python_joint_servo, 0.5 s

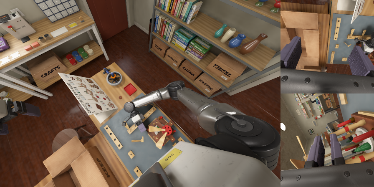R joints 40 24 -87 94 117 -100 -8, 208 -57 163, -97 5 -22, 21 -16 -97, 16. L joints 104 57 -91 111 101 -98 55, 475 287 502, 0 0 -100, 0 -100 0, 94. Torso joints 670. Base. Head -35 68. Camera 207 -33 834, 31 -22 -93, -57 -82 0
right.servo_j([0.702, 0.421, -1.514, 1.635, 2.051, -1.737, -0.132])
right.gripper.move(0.016)
left.servo_j([1.820, 0.993, -1.582, 1.932, 1.770, -1.707, 0.953])
left.gripper.move(0.094)
torso.move(0.670)
base.move(0.000, 0.000, 0.000)
head.move(-0.611, 1.185)

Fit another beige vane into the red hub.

right.servo_j([0.783, 0.181, -1.709, 1.598, 1.619, -1.619, 0.286])
